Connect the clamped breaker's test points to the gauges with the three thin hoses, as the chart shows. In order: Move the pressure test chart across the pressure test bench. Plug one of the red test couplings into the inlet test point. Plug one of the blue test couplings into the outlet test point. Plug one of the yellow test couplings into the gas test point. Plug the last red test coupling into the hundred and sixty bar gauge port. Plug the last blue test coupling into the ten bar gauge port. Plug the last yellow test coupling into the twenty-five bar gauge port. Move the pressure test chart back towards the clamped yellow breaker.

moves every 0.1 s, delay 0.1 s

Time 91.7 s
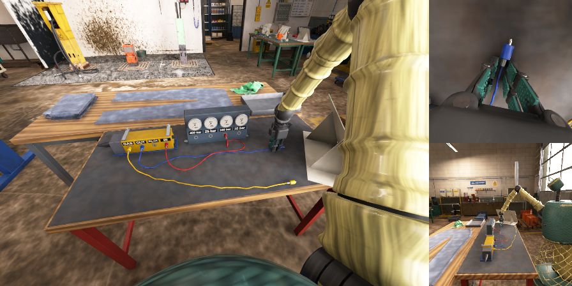C541 R589650411506600500515500401018e580493343 E480541

R500497499
R498487499e500492493
R496476499e499486487
R492472498500499499500e496483485
R487474496500497499500e495484485
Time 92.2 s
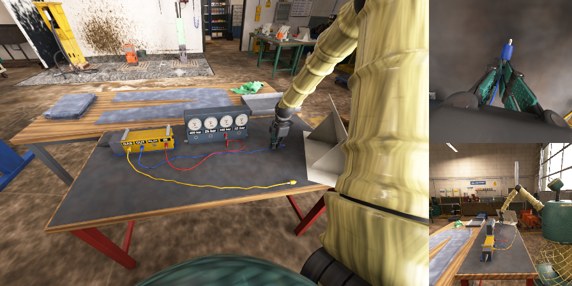C541 R588645411506600501515500401007e579489339 E480541

R484482495500490499500e495487488
R483490495500484499500
R482495495500482499500
R481497495500482499500
R481498495500482499500
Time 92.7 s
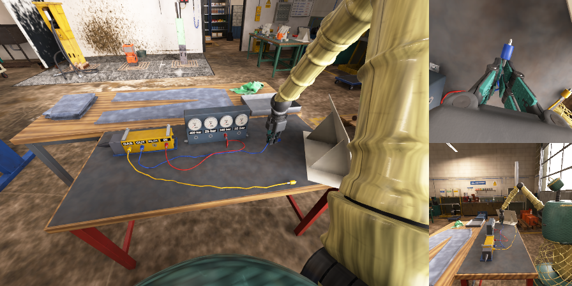C541 R581637409508600503532500405007e577483334 E480541

R481499495500481500500
R480500494500481500500
R481500494501482499500
R481499495501482499500e502498497
R480499494501481499500
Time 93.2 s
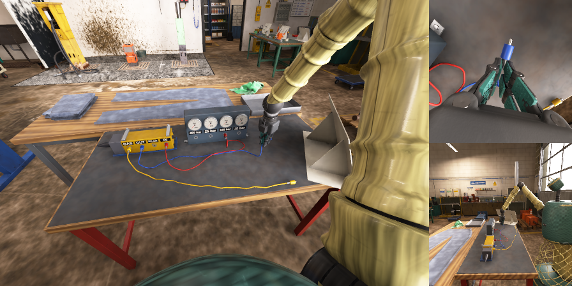C541 R569636406508599506566500425007e575481332 E480541

R481499495501481500500
R481500495501482500500
R480500495501482500500
R481499495501482499500
R481500496501481499500
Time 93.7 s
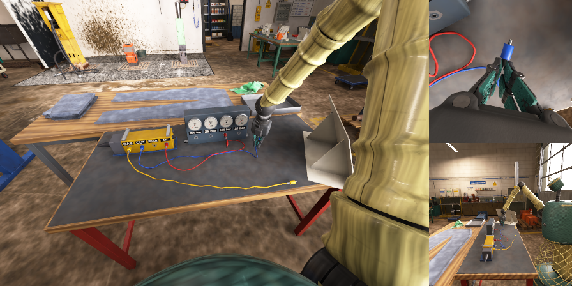C541 R559636403506599511588500453007e576480331 E480541

R480502499501481500500e508504502
R482504504501482500500e512508506
R485505508501482500500e511510508
R487507512501482500500
R491508514501482500500
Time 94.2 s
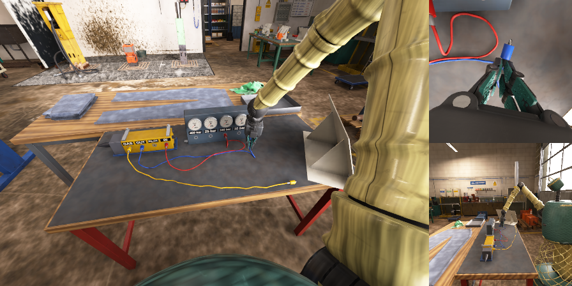C541 R549638404502599514599499487007e579483333 E480541

R494508515501482501500
R497506514501484501500
R498504508501491500500
hold
hold
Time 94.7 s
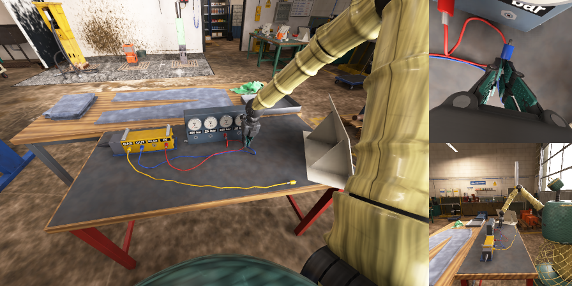C541 R546642411498599515599500516007e587490338 E480541

R500499499
hold
hold
hold
R495499504
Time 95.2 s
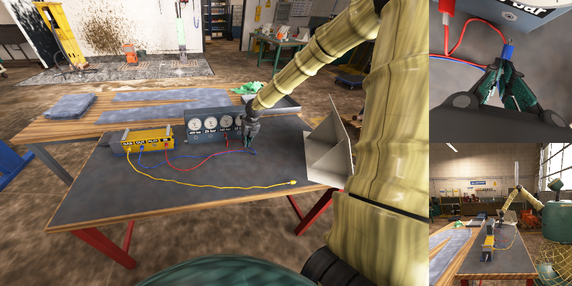C541 R546642411498599515599500516007e587490338 E480541

R491499509
R490500510
R492500509
R494498509
R497499509
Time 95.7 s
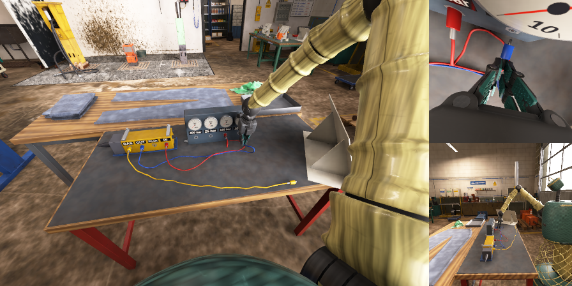C541 R543641415498599515599499516007e584492340 E480541

R498500509e505506504
R499500508e505506504
R499500506e502503502
Re500501501
hold
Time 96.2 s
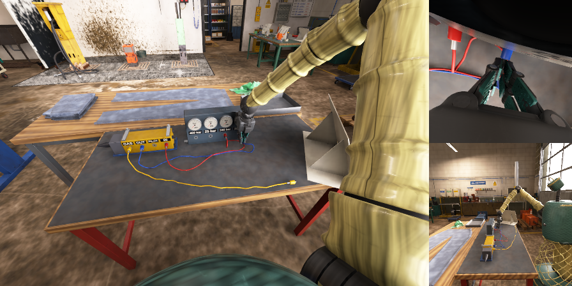C541 R542641419498599515599500516007e586494343 E480541

hold
R499497505
R498495506
R498495509
R497495512
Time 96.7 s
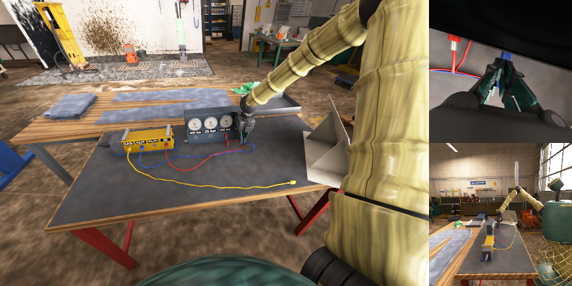C541 R542641419499599513599499516008e586495343 E480541

hold
R498498507
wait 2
R499498505
R499498502
R499498499
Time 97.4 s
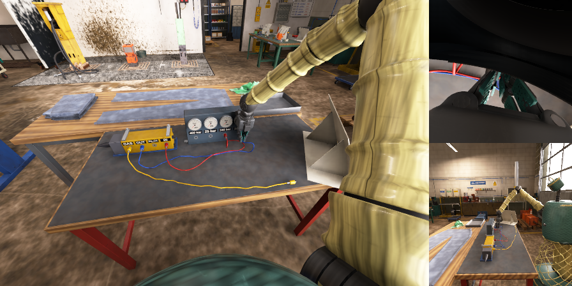C541 R541640421498599513599499516007e586495343 E480541

R500498497
hold
R499498497
hold
hold
R499498498500500500519
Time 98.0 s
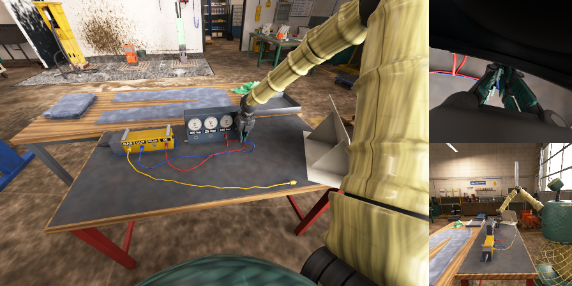C541 R541640420498599515599499516007e585494342 E480541

R499496499
R500488495
R503481489
R507479482500504500500
R510481477500509500500
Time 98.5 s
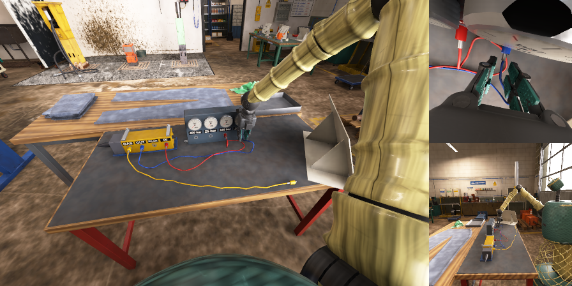C541 R542635417498599515599500515027e587491338 E480541

R513488475499513500500e499480479
R516494474499516500504e496483482
R518498474499518500500
R517499473498518500500
R516499473498518500500
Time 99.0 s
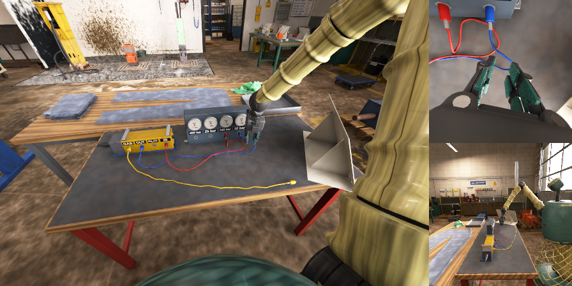C541 R551630403502599514599500487031e584480328 E480541

R516499473499518500504
R517499474499518500500
R517499474498518500500
R517499474498518500500e495490487
R517500473499518501503
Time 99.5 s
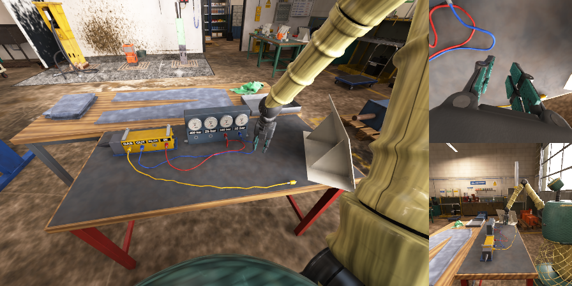C541 R559630390505599511590500457035e578472320 E480541

R517499473499518501500
R516499473499518500500
R516499474499517500500
R516499474498517500504
R517501474499518501500
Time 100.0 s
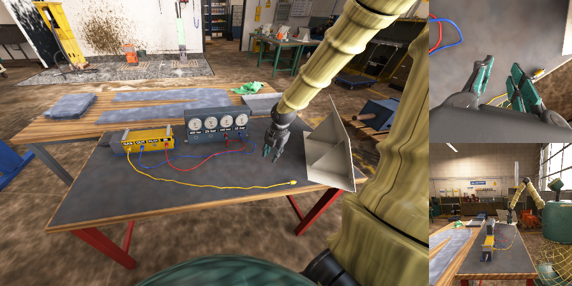C541 R569629374507599508568501427041e574467312 E480541

R517503473499518501500
R517505474499518501500e499497495
R517508475499518500503e499499499
R516511476499517500500e497501503
R515513478499517501500
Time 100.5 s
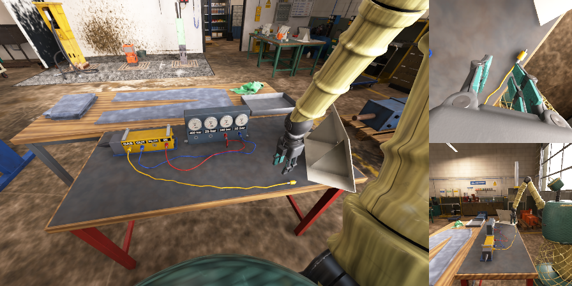C541 R579632359507600504539500408045e573464308 E480541

R513513481499516501500
R510511485500512500500
R505506491500506500500
hold
hold
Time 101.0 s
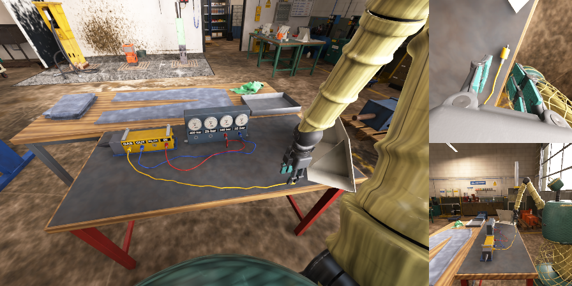C541 R584638351507600502519500402045e573466311 E480541

R500500500
hold
hold
R497508499500502500487
R494517499500504500477
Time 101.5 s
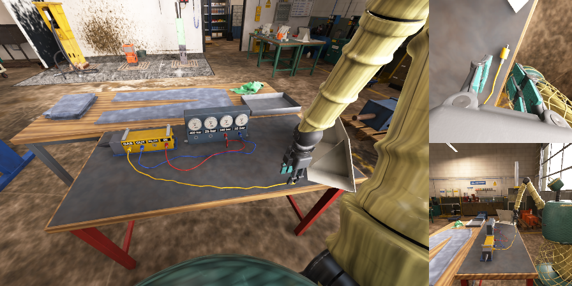C541 R584638352507600502518500402045e573466312 E480541

R494522500500504499500
R496522499500503499500
R498517499500501500500
R500512500
R500509500
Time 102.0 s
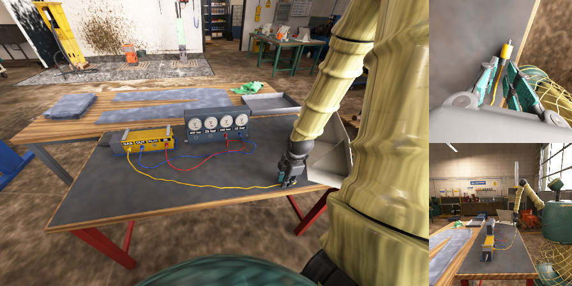C541 R582649351508600501513500401022e568473324 E480541

R499506500
R499504500
hold
hold
R499502500500500500490
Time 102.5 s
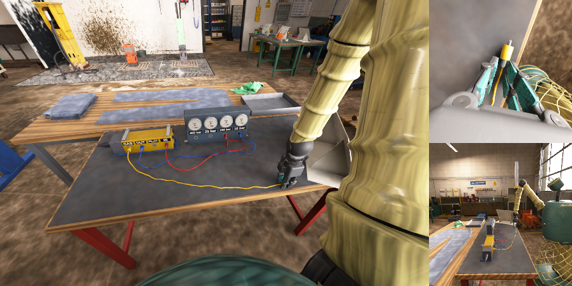C541 R582650351507600500513500401022e568475326 E480541

R499500499500500500490
R499500499501500500490
R500498500501500499488
R499488500
R497478500
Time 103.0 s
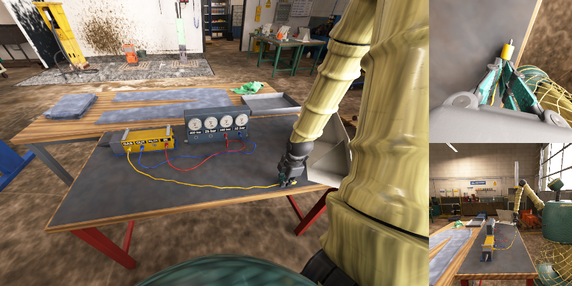C541 R582649351507600501513500401008e568474326 E480541

R491471503500498500500
R483471507500495500500
R475480512500490499500e491489483
R470490516500485499500e489496495
R469497518500483500500
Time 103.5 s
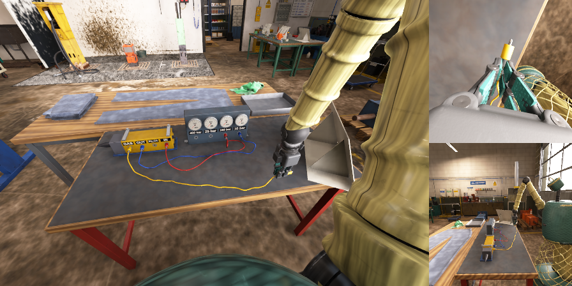C541 R575637354508600502522500402007e565466314 E480541

R468499518500482500500
R467500517500482500500
R467499518501483500500
R467500518501483500500
R468500517501482499500
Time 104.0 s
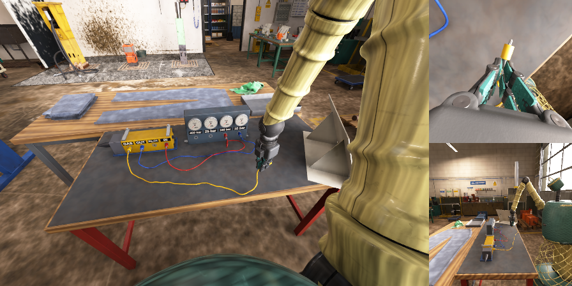C541 R556636365508600505555499417007e556467316 E480541

R468499517501482499500
R467499517501483500500
R468499518501483500500
R468500518501482500500e499506509
R467500518501482500500e500507510
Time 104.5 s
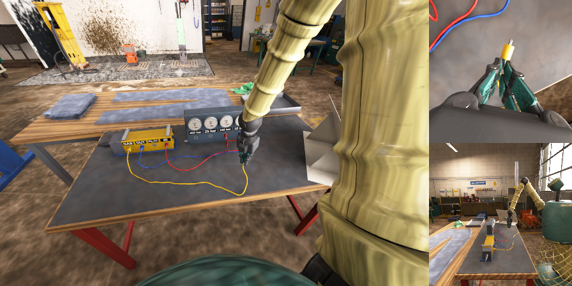C541 R538636375508599509580499440007e549469320 E480541

R468500517501483500500
R468499517501483500500
R468499518501482500500
R468500518501482500500
R468500518501483501500
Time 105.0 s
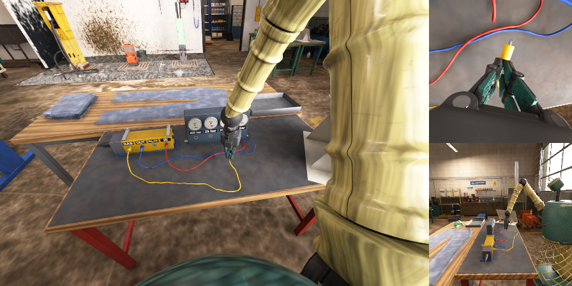C541 R520636385505599512595499470007e547473326 E480541

R469501519501483501500
R472503522502482500500
R478507526502482500500e508518522
R484510528501483501500e514521524
R491511524501486501500e513520521
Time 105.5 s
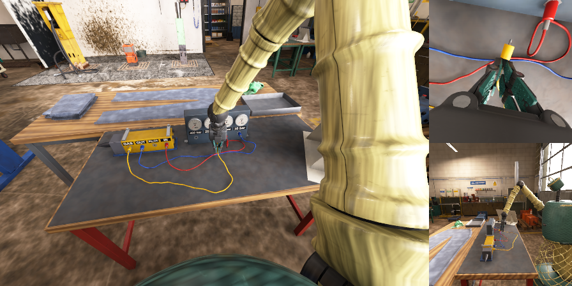C541 R507638396501599515600499500007e549481335 E480541

R495509518501490501500
R497504510501495500500
hold
hold
hold
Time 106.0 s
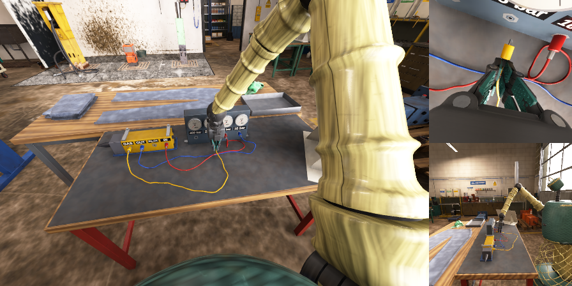C541 R504642405498599516599500516007e553488342 E480541

R497499504
R493498508
R491498509
R492499509
R495500508
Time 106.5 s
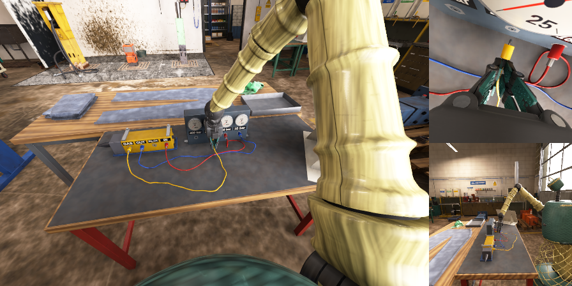C541 R501641408498599516599500516007e552489343 E480541

R498500508
R498499509
R498499508
R499499506
hold
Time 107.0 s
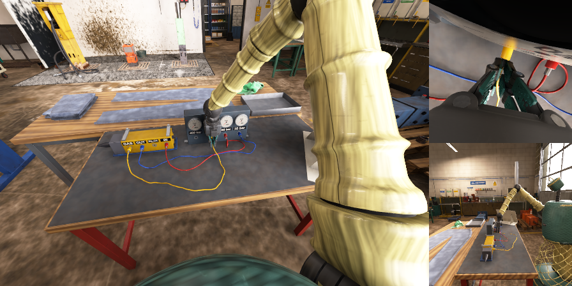C541 R500641412498599515599499516007e552491346 E480541

hold
R499497504
R499495505
R498495509
R498495512
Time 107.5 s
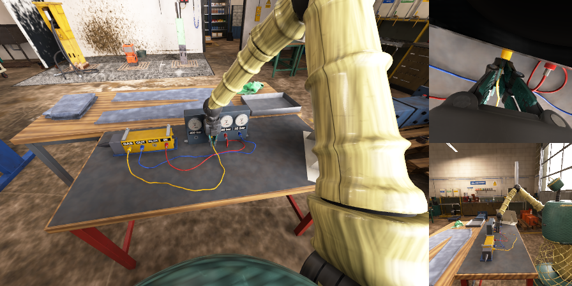C541 R500641412498599514599499516008e553492346 E480541

R498497511503500501500
hold
R498498507
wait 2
R499498504
R499498501
